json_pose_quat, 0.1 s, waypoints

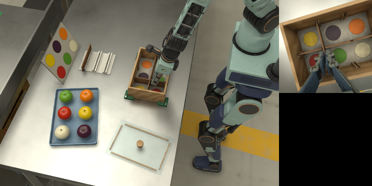R 383 174 46, 25 1 -97, 5 -100 0, 3. Base. Camera 234 971 1174, 15 -53 -84, -96 -27 0
{"arm": {"position": [0.383, 0.174, 0.046], "rotation": [0.002, -0.992, -0.023, -0.127], "gripper": 0.003}, "base": [0.000, 0.000, 0.000]}

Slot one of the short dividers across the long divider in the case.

{"arm": {"position": [0.383, 0.173, 0.045], "rotation": [0.000, -0.992, -0.020, -0.123], "gripper": 0.000}}
